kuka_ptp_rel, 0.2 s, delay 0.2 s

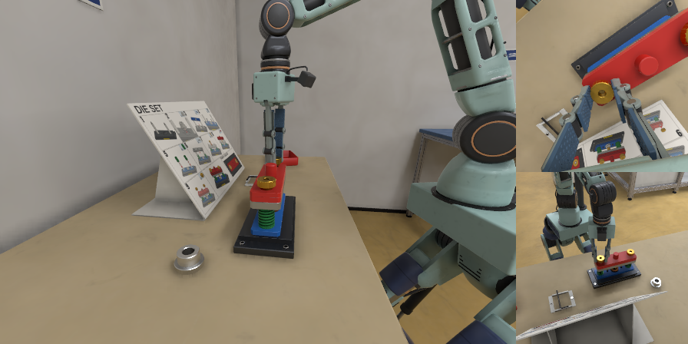R joints 35 17 32 98 -10 68 -148, 488 -71 141, 0 0 -100, 53 85 0, 32. Torso joints 253. Base. Camera 565 467 272, -7 -95 -30, -100 7 -1

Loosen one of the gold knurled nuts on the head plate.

PTP_REL {A1 -0.09, A2 -0.03, A3 -0.19, A4 0.05, A5 0.05, A6 -0.08, A7 0.81}
GRIP(45.6)
